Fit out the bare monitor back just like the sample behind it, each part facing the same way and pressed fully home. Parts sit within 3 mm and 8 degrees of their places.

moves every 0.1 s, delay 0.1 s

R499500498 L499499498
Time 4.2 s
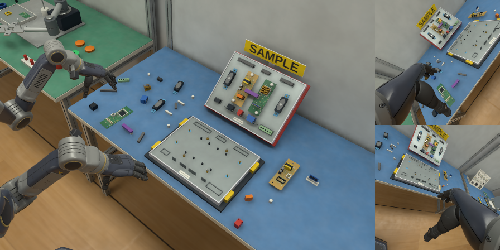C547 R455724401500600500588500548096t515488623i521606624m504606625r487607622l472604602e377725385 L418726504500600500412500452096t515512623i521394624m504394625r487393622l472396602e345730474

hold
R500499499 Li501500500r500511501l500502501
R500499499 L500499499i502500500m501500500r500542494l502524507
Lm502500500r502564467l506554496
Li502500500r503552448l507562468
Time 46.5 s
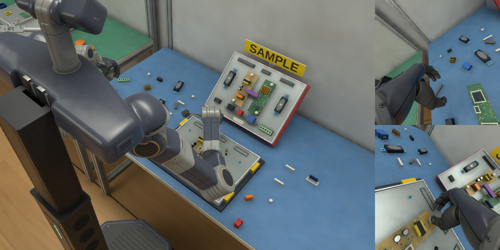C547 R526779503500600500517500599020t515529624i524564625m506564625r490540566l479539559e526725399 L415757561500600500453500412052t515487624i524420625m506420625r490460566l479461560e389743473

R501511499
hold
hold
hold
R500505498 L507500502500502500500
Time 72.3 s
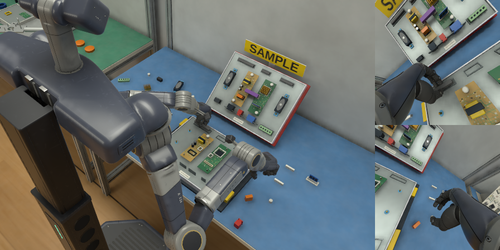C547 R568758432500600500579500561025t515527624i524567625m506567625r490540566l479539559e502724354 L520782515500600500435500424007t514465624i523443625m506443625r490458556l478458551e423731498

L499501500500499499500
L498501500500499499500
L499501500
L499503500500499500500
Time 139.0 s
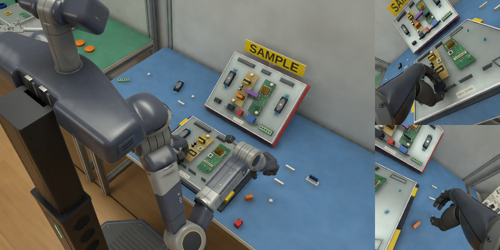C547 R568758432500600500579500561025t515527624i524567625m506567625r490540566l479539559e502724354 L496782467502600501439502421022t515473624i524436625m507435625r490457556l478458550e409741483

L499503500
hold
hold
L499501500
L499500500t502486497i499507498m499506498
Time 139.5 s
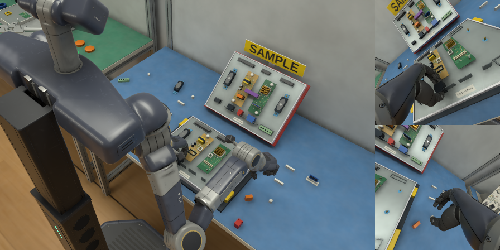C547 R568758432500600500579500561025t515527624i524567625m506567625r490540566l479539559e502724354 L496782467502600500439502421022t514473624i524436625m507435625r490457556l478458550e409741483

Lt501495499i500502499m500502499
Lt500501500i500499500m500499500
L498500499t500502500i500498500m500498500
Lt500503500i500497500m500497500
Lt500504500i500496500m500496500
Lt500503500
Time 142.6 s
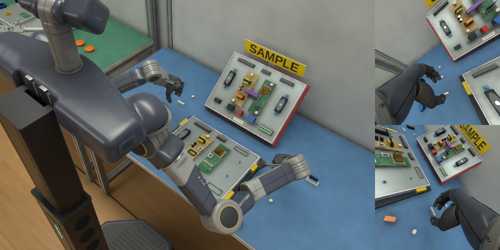C547 R587771436500600500509500600025t515527624i524567625m506567625r490540566l479539559e526715365 L487758535501600500445501417040t515481624i524426625m507426625r490460566l479461559e401737498

R492528475499495500500e491508498 L461499537500498500500
R496525485499497500500e495506502 L457500533500498500500
R497518493 L454500529500498500500
R498510497 L451500524500498500500
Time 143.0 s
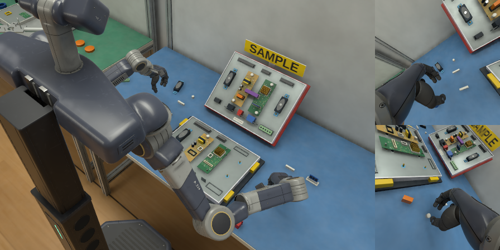C547 R585784426500600500502500600025t515527624i524567625m506567625r490540566l479539559e521718363 L469758550501600500447500415040t515481624i524426625m507426625r490460566l479461559e393739494

R499505499 L449500519500498500500
L448500516500498501500
L447499513500498501500e492503480
L447500510500498500500e494503480
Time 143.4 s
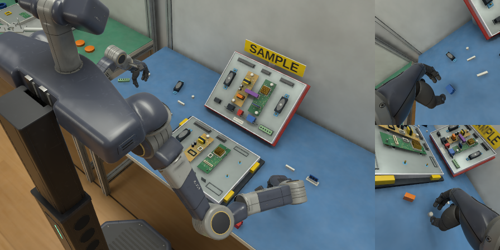C547 R585786426500600500502500600025t515527624i524567625m506567625r490540566l479539559e521719364 L446758558501600500450500414040t515481624i524426625m507426625r490460566l479461559e388741484

L448500507
L451500505500499501500
L459500503500499501500
L468500501
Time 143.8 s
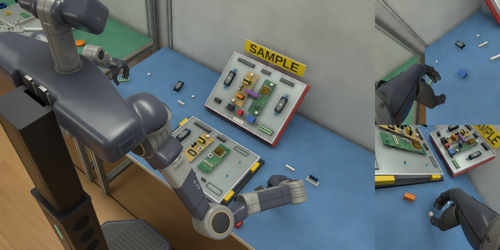C547 R584786426500600500502500600025t515527624i524567625m506567625r490540566l479539559e521719364 L424758561500600500452500412040t515481624i524426625m507426625r490460566l479461559e387743475

L478500500
L487500500500499500500
L494500500
hold
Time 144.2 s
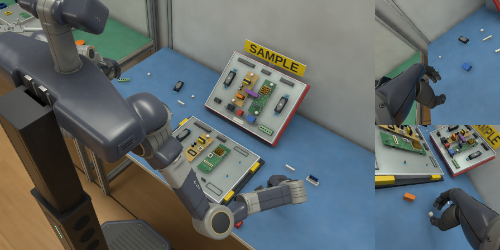C547 R585786426500600500502500600025t515527624i524567625m506567625r490540566l479539559e521719364 L416758561501600500452500412040t515481624i524426625m507426625r490460566l479461559e388743473

hold
hold
R498502500
R498506500
R498510499
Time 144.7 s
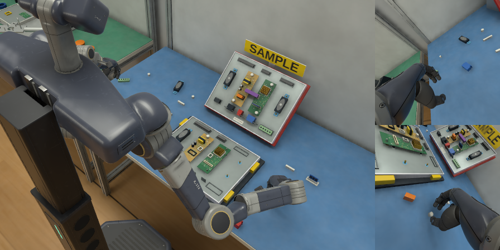C547 R584787426500600500502500600025t515527624i524567625m506567625r490540566l479539559e521719364 L416758561500600500453500412040t515481624i524426625m507426625r490460566l479461559e388743473

R499511499
R499510500
R499507500
R499503500
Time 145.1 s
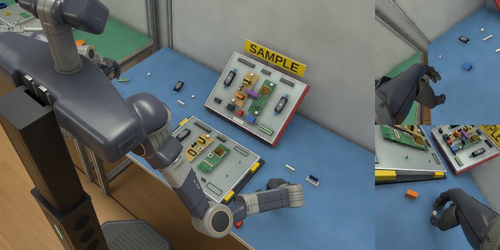C547 R584791426500600500502500600025t515527624i524567625m506567625r490540566l479539559e521721366 L416758561500600500453500412040t515481624i524426625m507426625r490460566l479461559e388743473

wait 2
Rt500504500i500497500m500497500
Rt500505500m500496500
Rt500505500i500496500m500496500
Rt500504500i500496500m500496500
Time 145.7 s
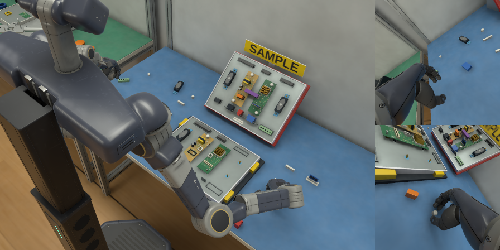C547 R584792426500600500502500600020t515530624i524565625m506565625r490540566l479539559e521721367 L416758561500600500453500412040t515481624i524426625m507426625r490460566l479461559e388743473

Rt500504500m500496500
Rt499504500i500496500m500496500
Rt499504500i500496500m500496500
Rt500504500i500496500m500496500
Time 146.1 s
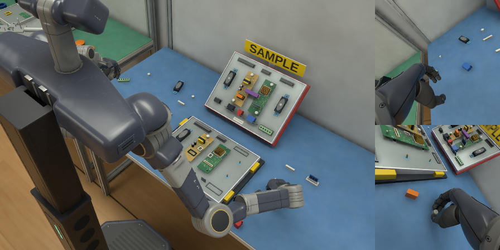C547 R584792426500600500502500600011t515534624i524561625m506560625r490540566l479539559e521721367 L416758561500600500453500412040t515481624i524426625m507426625r490460566l479461559e388743473

Rt500499500i500496500m500501500
Rt500499500i500496500m500501500
Rt500505499i499499500m500498499
Rt501511497i499499499m500495498r500500498l500500499
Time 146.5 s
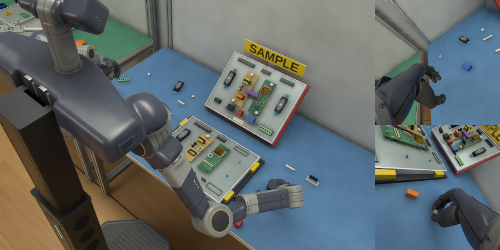C547 R584792426500600500502500600009t515534625i524557625m506559625r490540566l479539559e521721367 L416758561500600500453500412040t515481624i524426625m507426625r490460566l479461559e388743473

Rr500500497l500500497
Ri499497498l501500497
Rt501509497i499495498m500495498r500500497
Rr500500497l501501498
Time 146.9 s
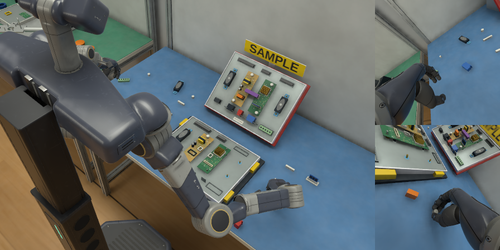C547 R584792426500600500502500600006t515537624i524558625m506559625r490540564l479539557e521721367 L416758561500600500453500412040t515481624i524426625m507426625r490460566l479461559e388743473

Ri499496499l500500498
Rr500500497l500500498
R499493499r500500497l500500498
R499485500
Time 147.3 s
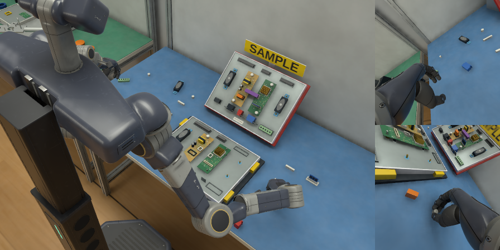C547 R584792426500600500502500600006t515537624i524558625m507559625r490540561l479539555e521721367 L416758561500600500453500412040t515481624i524426625m507426625r490460566l479461559e388743473

R498473501500499500500t500508497r500501497l500501498
R496462504e502490487
R490459513500497500500e503489488
R482463524500495500500e504492494
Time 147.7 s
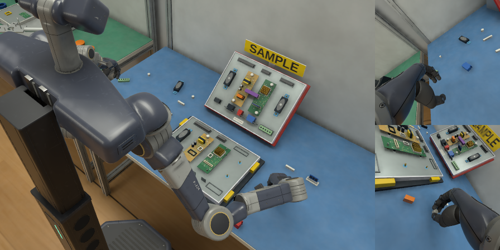C547 R584781426500600500501500600006t515537624i524558625m507558625r490541557l479540552e521718363 L416758561500600500453500412040t515481624i524426625m507426625r490460566l479461559e388743473

R476475534500494500500t500510497i499495498m499494498r499501499l500501499e504497502
R472487541500492500500e505501508
R470496543500491500500t500511497e507503513
R470499543501492500500t500509498m500495498r500502499e508503515
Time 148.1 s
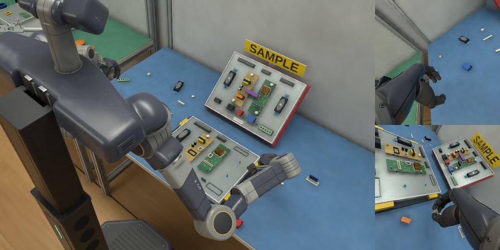C547 R574769440501600500492501600006t515537624i523557625m506558625r490541556l478541551e523717363 L416758561500600500453500412040t515481624i524426625m507426625r490460566l479461559e388743473

R470499543501492500500i500497499
R469499543500492500500
R469500543500492500500
R471500543501492500500e513500525
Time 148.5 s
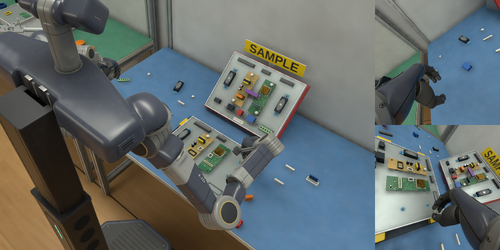C547 R560769460500600499479501598006t515537625i524557625m506558625r490543556l478541551e527718371 L416758561500600500453500412040t515481624i524426625m507426625r490460566l479461559e388743473

R472502541501492500500e513498526
R475506535500493500500 L499499499
R482513524500495500500t501510497i499496499
R490517513t501511496m500494497
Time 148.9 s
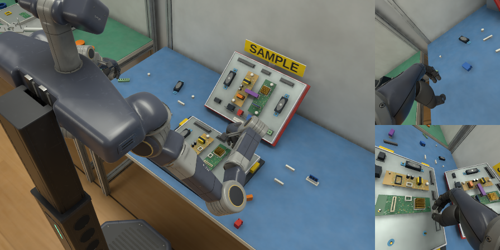C547 R548771477500600499468501595006t515537625i524557625m506558625r490543556l478541551e531718382 L416758561500600500453500412040t515481624i524426625m507426625r490460566l479461559e388743473

R496515504
R498510500i499495498
R499505499
hold
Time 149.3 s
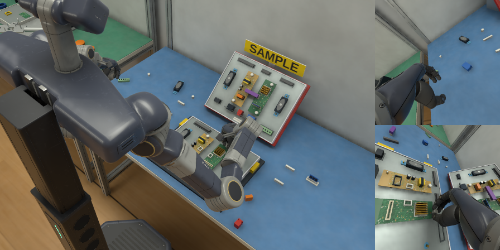C547 R545777481500600499466501594005t515538624i524558625m506558625r490543556l478541551e530720386 L416758561500600500453500412040t515481624i524426625m507426625r490460566l479461559e388743473

Rt500511496
hold
hold
R499501499501500499500
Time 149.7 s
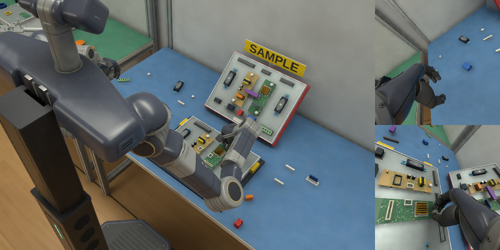C547 R545778481500600500466500594005t515537624i524557625m506558625r490543556l478541551e530721386 L416758561500600500453500412040t515481624i524426625m507426625r490460566l479461559e388743473

R499503499501500498500
R499504499
R499504499
R500505499
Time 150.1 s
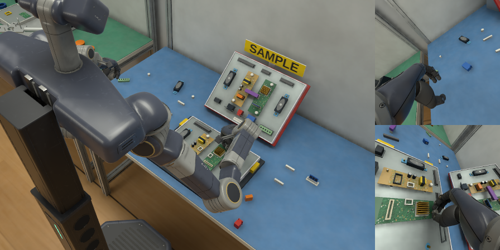C547 R545779481502600501466500594005t515537624i524557625m506558625r490543556l478541551e529721385 L416758561500600500453500412040t515481624i524426625m507426625r490460566l479461559e388743473

R500505500
R499505500
R499504499
R499502499
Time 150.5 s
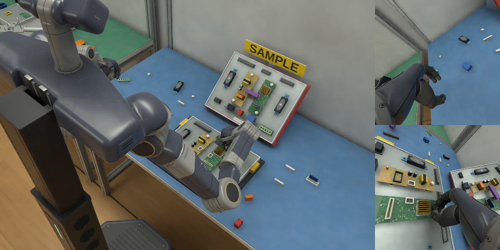C547 R545782481502600501466500594005t515537624i524557625m506558625r490543556l478541551e528722386 L416758561500600500453500412040t515481624i524426625m507426625r490460566l479461559e388743473

hold
hold
R499500499
Rt501509497i499497499m500495498
R499500499t500503499i500499499m500498499
